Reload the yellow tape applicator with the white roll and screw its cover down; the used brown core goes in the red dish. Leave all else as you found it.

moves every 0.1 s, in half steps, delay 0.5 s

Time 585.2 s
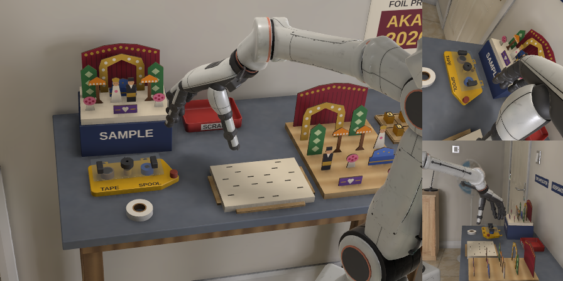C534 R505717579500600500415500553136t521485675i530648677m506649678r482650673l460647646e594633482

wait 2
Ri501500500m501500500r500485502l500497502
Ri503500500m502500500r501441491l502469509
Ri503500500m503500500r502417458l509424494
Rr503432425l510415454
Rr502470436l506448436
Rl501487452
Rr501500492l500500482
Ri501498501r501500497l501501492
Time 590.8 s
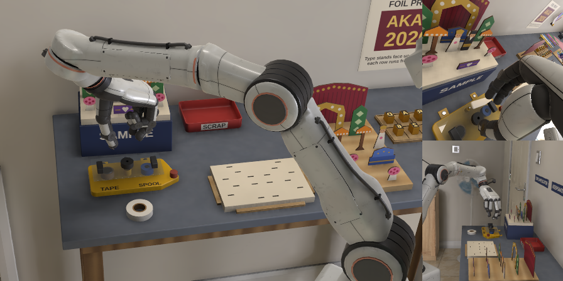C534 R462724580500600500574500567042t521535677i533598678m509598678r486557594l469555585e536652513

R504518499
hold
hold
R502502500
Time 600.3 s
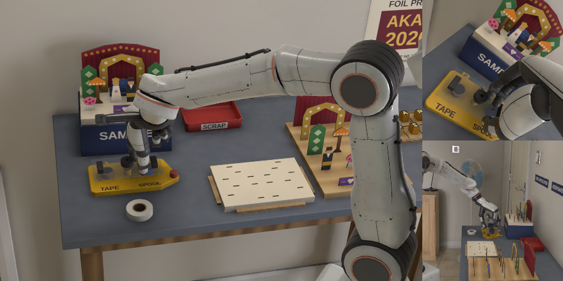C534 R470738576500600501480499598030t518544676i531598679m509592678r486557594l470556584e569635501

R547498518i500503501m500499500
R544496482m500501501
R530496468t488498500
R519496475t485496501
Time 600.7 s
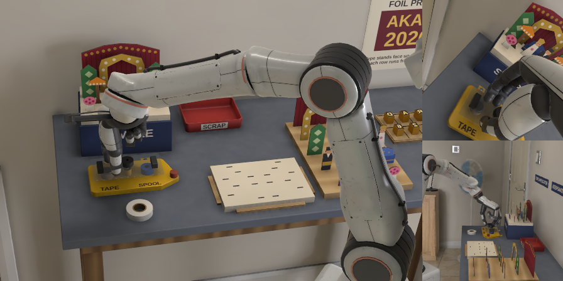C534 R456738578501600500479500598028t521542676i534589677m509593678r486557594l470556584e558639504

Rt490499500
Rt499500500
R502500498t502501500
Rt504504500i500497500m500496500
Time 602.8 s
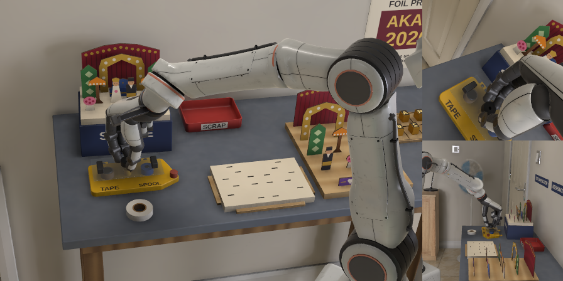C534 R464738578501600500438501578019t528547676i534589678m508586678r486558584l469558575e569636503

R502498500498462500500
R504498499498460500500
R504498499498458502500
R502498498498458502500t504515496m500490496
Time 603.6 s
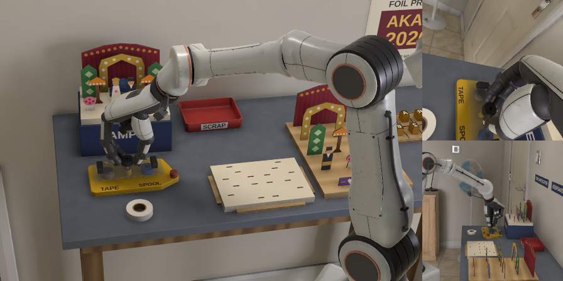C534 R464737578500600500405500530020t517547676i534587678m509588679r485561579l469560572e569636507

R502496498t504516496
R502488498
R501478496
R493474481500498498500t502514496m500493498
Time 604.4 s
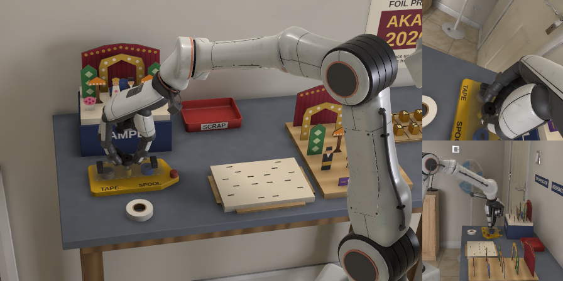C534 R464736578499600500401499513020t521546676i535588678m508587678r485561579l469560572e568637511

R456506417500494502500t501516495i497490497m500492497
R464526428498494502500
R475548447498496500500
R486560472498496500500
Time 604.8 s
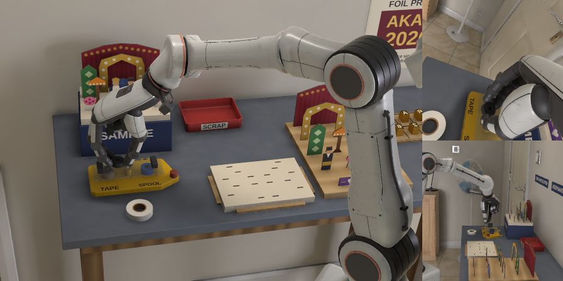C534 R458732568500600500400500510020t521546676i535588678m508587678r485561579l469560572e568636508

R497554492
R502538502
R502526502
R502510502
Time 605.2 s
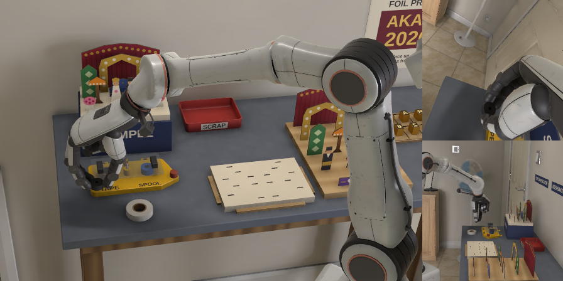C534 R449736552500600500400500506020t521546676i534588678m508587678r485561579l469560572e567636504

hold
hold
R502500500
Rt500513497i498492498m501494498
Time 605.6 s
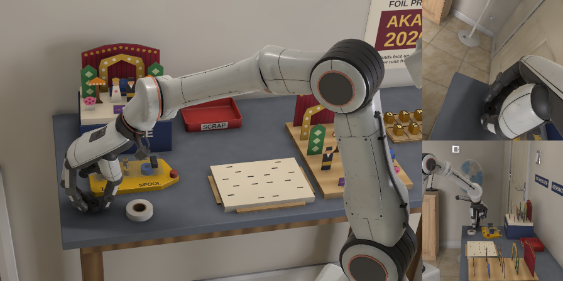C534 R448747549500600500400500504020t521546676i534588678m508587678r485561579l469560572e562638506

Rt500505499i499497499m500498499
R502498500t500499500i500501500m500501500
Rt500499500i500501500
R502498500t500498500i500502500m500502500
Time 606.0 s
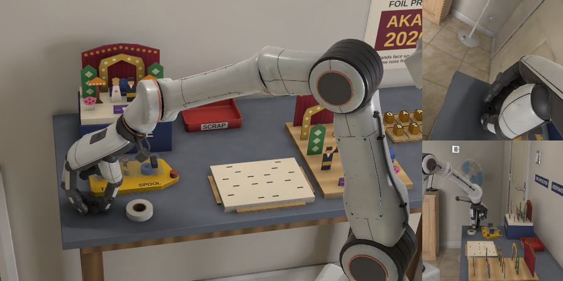C534 R448747550500600500400500504020t521546676i534588678m508587678r485561579l469560572e562638506

R502496500t500498500i500502500m500502500
R502492500t500495500i500505500m500506500r500499501l500499501
R502484500t500492500i500507500m500509500r500500505l501498505
R502476500r500498505l500498504
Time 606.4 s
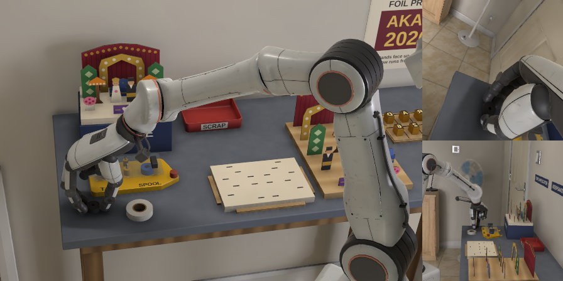C534 R448747549500600500400500504023t521545677i534590678m508588678r485561579l469560572e562638506

R502464500m501504500r500498509l501498507
R502456500t501499500l500500505
R502460500r500500505l500501504
R502472500r500500503l501500502
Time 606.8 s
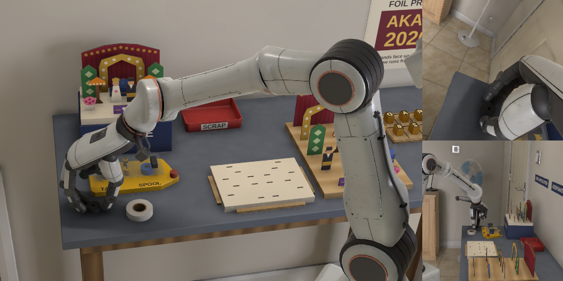C534 R448746549500600500400500504031t521541677i534594678m508592678r485560580l468559573e562638506

R502484500r500500503l501500502
hold
Rr500499502l500499501
hold
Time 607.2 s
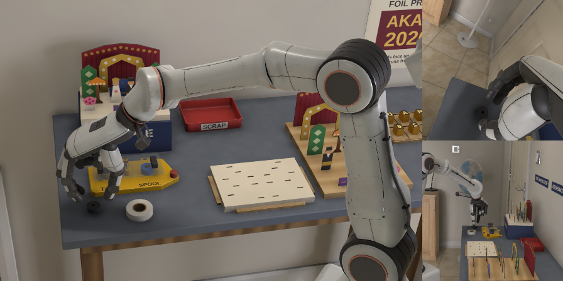C534 R448739549500600500400500504041t521535677i534598678m509598678r486558590l469557581e565637505

R502496500t500498500i500501500m500501500l501499501
R502486502t500493500i500507499m500507499l501499501
R503472506500498500500t500487500i500512499m500512499l501499501
R516470528500490500500t500484500i500516500m500516500
R532476554500484500500t500483500i500517500m500517500
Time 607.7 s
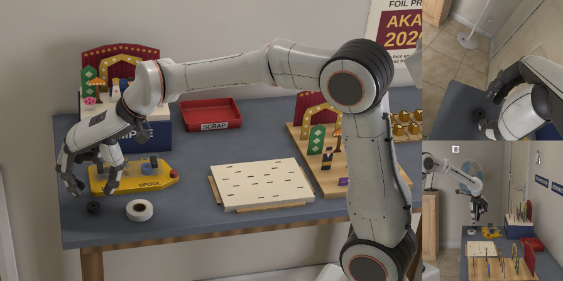C534 R448736549500600500400500504042t521535677i534598678m509598678r486557594l469557583e566636504

R543486577500480500500t500482500i499517500m500517500
R549494588500478500500t500482500i499517500m500517500
R546498586500480500500t500482500i500517500m500517500
R541500575500484500500t500483500i500516500m500517500
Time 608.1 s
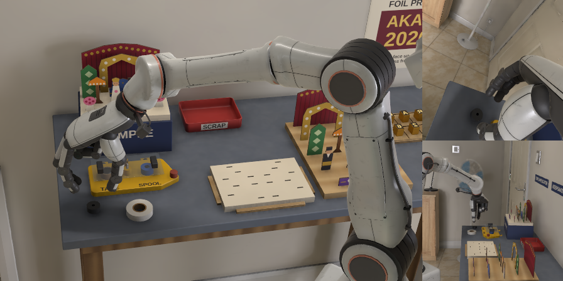C534 R449733551500600500400500503061t521526677i534608678m509608678r486557594l470555584e566636504

R532500556500488498500t500485498i500512500m500516500
R521500537500492498500
R510498517i500505499
R505498503500498500500i500503499
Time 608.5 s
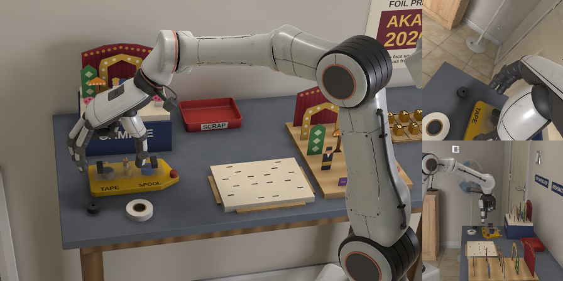C534 R458730567499600500401499487106t521503677i533630678m509630678r486557594l470555584e566637510

hold
hold
hold
hold
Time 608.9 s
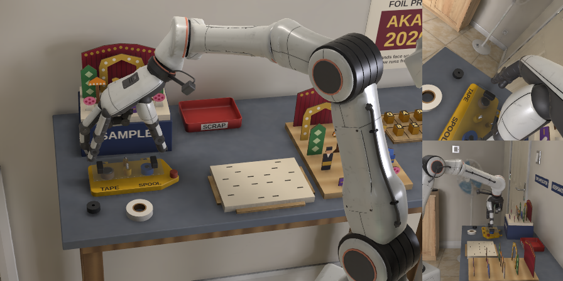C534 R463730578499600500402499479136t521486675i534646678m509649678r486557594l470555584e564640517

hold
R502498498
hold
hold
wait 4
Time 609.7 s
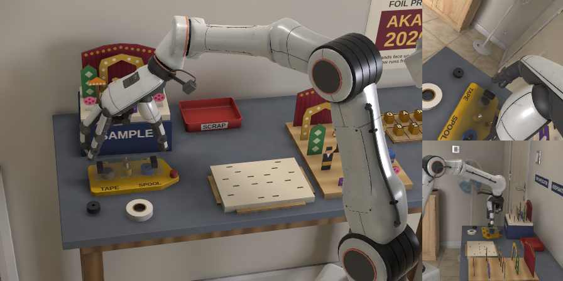C534 R464730578499600500402499478136t521485675i534648677m509649678r486557594l470555584e563640517

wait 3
R500510500
R500522502
R500534502
R502536502
R502530500502500500500
R502520500
R502508500
R502500500500500500500
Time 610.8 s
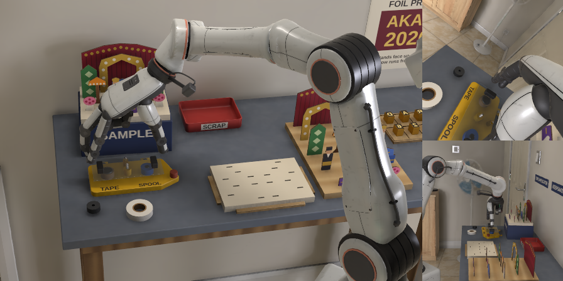C534 R463733578500600500402500478136t521485675i534648677m509649678r486557594l470555584e563641518

hold
hold
hold
hold
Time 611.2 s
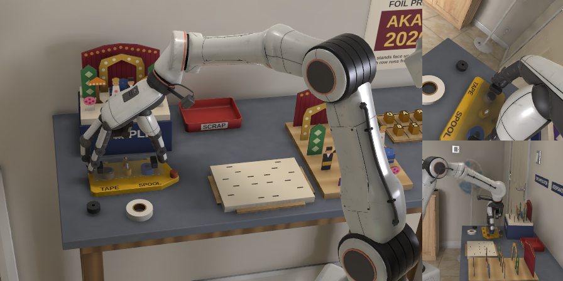C534 R463740579500600500402500478136t521485675i534648677m509649678r486557594l470555584e561641519

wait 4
Rt500511502i500495501m500496500
Rm500495500
Rt500505501i500499500
Ri500502499m500495500
Rm500495500
Rt501506502i500502500m499500500
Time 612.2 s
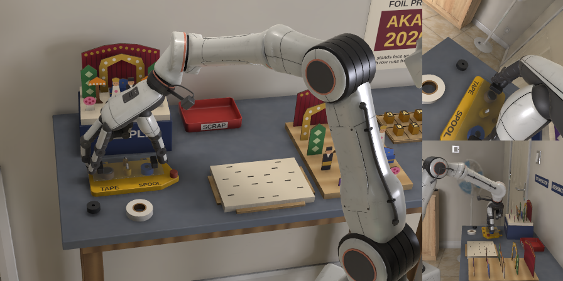C534 R463740579500600500402500478136t521485675i534648677m509649678r486557594l470555584e561641519

Rt501514503i500498500m500497500r500501498l500501499
Rt500520504i500494502m500493501r500500496l501500496
R502494498t500522503i500490503m500489501r500500496l501501496
R502484498m500488501r500500496l501501496
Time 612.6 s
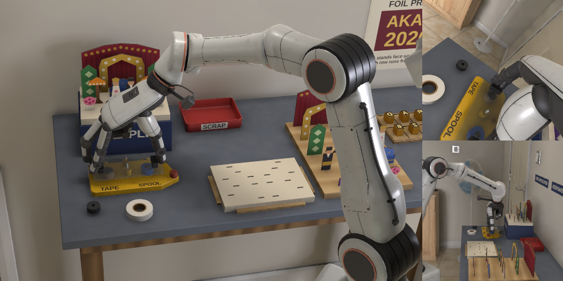C534 R463740579500600500402500478136t521487675i534645678m509644678r486557594l470555584e561641519

R504474499t500520503i499490503m500487501r500500496l501501496
R508464501r500501496
R522462501r500501496l500501497
R557472500m500489500r500501496l500501497
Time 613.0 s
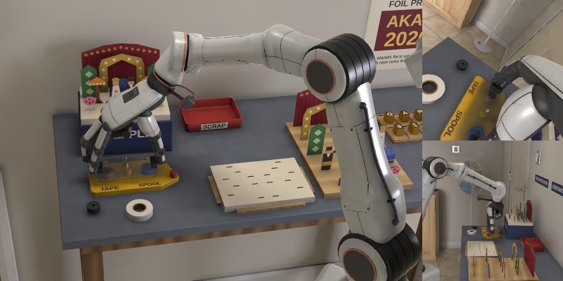C534 R463740579500600500402500479135t521490676i534646678m509646678r486557591l470556582e561641519

R585486502
R600494504r500501496l500501497
R606498508
R606500510
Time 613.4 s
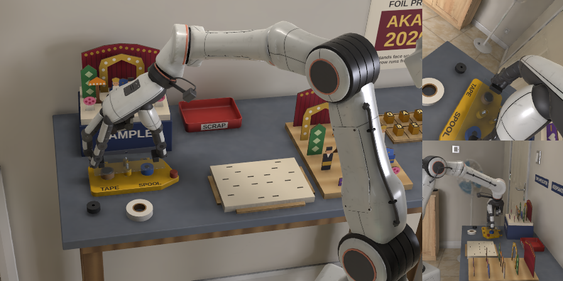C534 R464734579500600500402500478134t521489676i534645678m509645678r486557586l470557577e563641518

R604500520i499492502r499502498l500501499
R596500539
R585502559
R563502578
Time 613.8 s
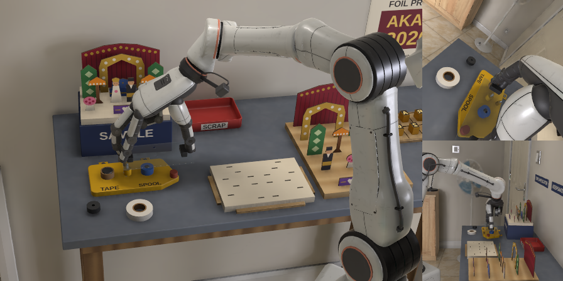C534 R483731579499600501402499479134t521489676i534644678m509644678r486558582l469558574e572637512

R546510586
R534532584
R523552565
R511562533
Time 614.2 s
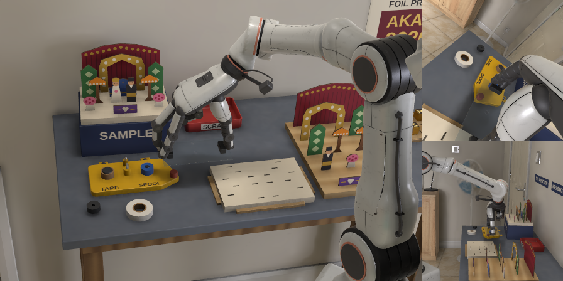C534 R505731586498600501402499479134t520489676i533644678m509643678r486560580l469560572e579635508

R503558508
R500542498
R500524498
hold
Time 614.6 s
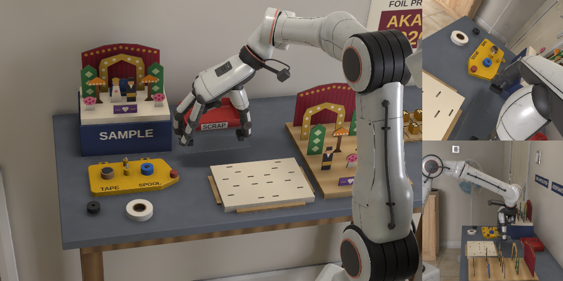C534 R514736603499600499402499478134t520488676i533644679m509643678r486560580l469560572e577638521

hold
hold
Rt500513503i500496502m500495501r500501500
Rt500502500i500499500m500499500r500500499
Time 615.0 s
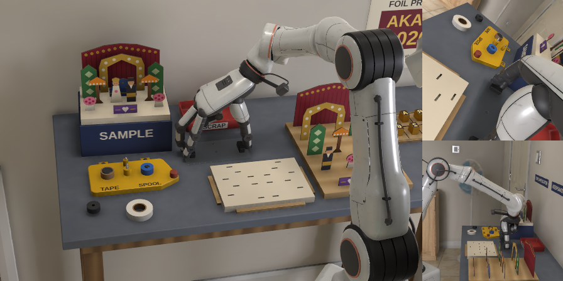C534 R515747606500600499402500479134t520488676i533644678m509643678r486560580l469560572e576641528

R500500498t500499500i500501500m500501500r500499500
R500498498t500498500i500501500m500501500r500499500
R500486498t500498500i500501500m500502500
R500474500t500499500m500503500r500501500
R502470500t501497499i500501500m500505500r500499503l501498503
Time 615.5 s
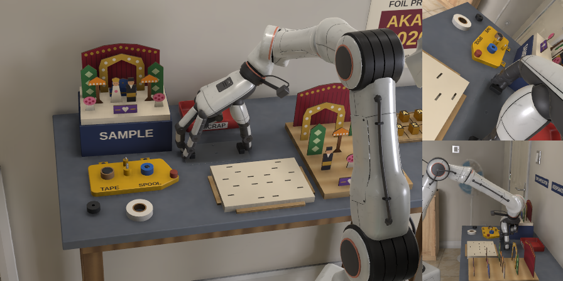C534 R515747605499600500402499479134t520488676i533644679m509643678r486560580l469560572e576641528

R502474498t501498499i500502499r500498508l500498505
R500484498t501499500m500502500r500498508l501497508
Rt500501500r500499504l501498506
Ri501505498r500500503l500500504
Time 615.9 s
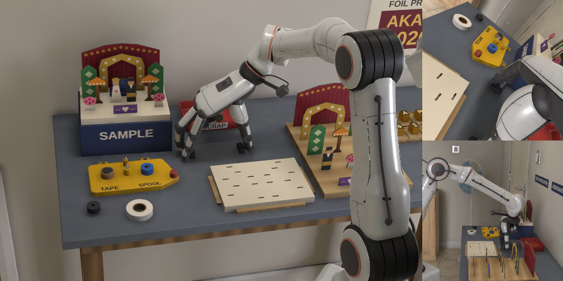C534 R515746605500600500402500479136t520485675i533646678m509645678r486559580l469560572e576641527

R502498498r500500503l500500502
Rl500500502
Rr500500503l501500502
Rr500500503l501500502
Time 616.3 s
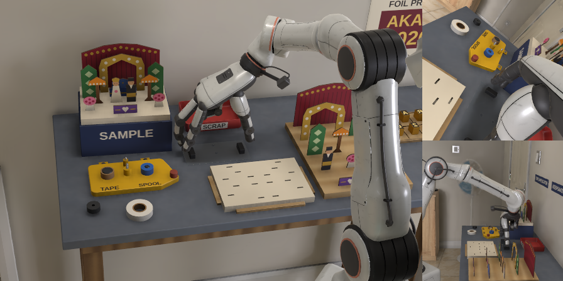C534 R515741605500600500402500478136t521483675i533643679m509649678r486557587l469557578e576640526

hold
R500494500t500511502i500500499m500495500l500499501
R500480500t500517502i500495499m500490500l500499501
R499466494500502500500t500517501i500494498m500488500
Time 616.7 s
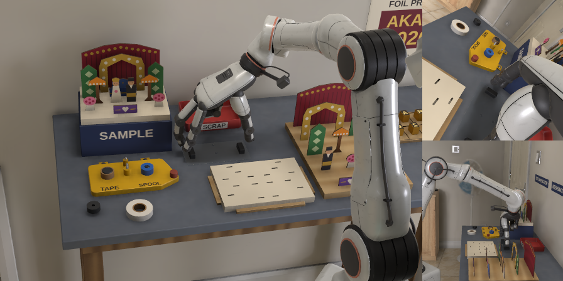C534 R515741605500600500402500478136t521484675i533642679m509649678r486557590l469556582e576640526

R493452481500504500500t500512500i501496498m500488500
R485452462500508500500t500511500i501494499m500488500
R473468437500518500500t500514500i500489500m500488500
R461484421500524500500t500514500i500488500m500488500
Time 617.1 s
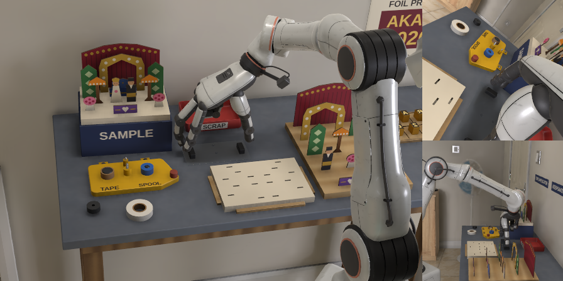C534 R515741605500600500402500478136t521487675i533641679m509648678r486557593l470556584e576640526

R448494414500524500500t500510500i500488500m500488500
R437498426500524500500t500509500i500488500m500488500
R423498440500526502500t500508500i500488500m500488500
R413498455500528502500t500508500i500488500m500488500
